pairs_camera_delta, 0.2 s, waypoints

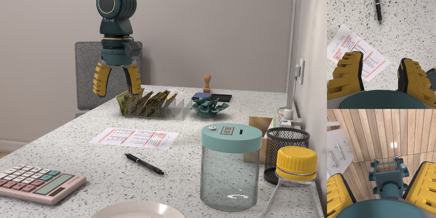R -907 -97 678, -1 97 23, -97 -7 24, 87. L -106 -41 929, -2 97 23, -93 7 -35, 55. Camera 325, 1 -97 -23

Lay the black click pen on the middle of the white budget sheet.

R: position x=+0 y=+0 z=+0 | L: position x=+36 y=+76 z=-33 rotation rx=-0.1 ry=-15.4 rz=-4.1 grip=-2
